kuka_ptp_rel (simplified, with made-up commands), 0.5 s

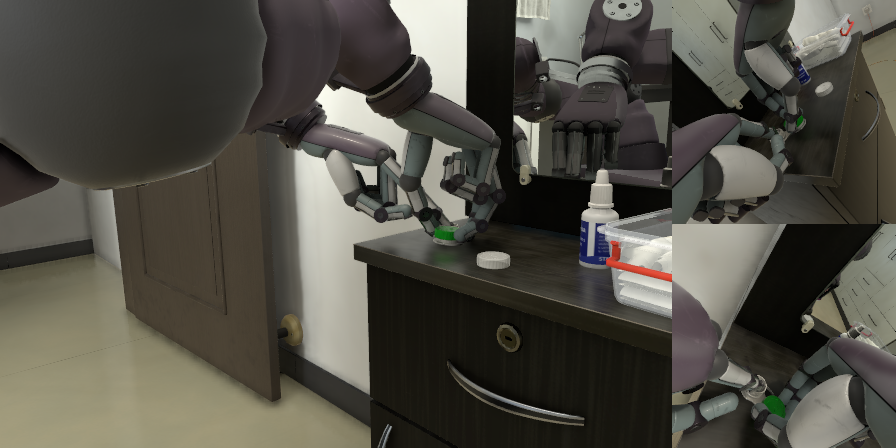R joints 64 63 84 101 -118 78 75, 679 -428 639, 4 -1 -100, 81 -59 4, 6, tips 37 38 135, 14 66 141, 3 52 137, -9 36 58, -24 35 52. L joints -16 98 96 40 -94 56 -19, 699 -331 614, 3 -23 -97, -33 92 -23, 0, tips 34 -88 106, 24 -128 137, 5 -31 67, -9 -29 61, -21 -31 56. Torso joints 180. Camera 92 -680 789, 81 54 -21, 55 -84 -4

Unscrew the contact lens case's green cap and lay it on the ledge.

R: PTP_REL {A1 0.04, A2 -0.02, A3 0.05, A4 0.12, A5 -0.03, A6 0.05, A7 0.07}
R: GRIP(0.0)
R: SET_thumb({thumb_x -1.9, thumb_y -0.8, thumb_z 5.1})
R: SET_index({index_x -0.6, index_y -5.1, index_z -0.3})
R: SET_middle({middle_x -0.1, middle_y -3.5, middle_z 2.4})
R: SET_ring({ring_x 0.0, ring_y 1.0, ring_z 0.1})
L: PTP_REL {A1 0.70, A2 0.05, A3 -0.20, A4 1.30, A5 -0.35, A6 -0.22, A7 1.12}
L: SET_index({index_x 2.1, index_y 4.2, index_z 1.8})
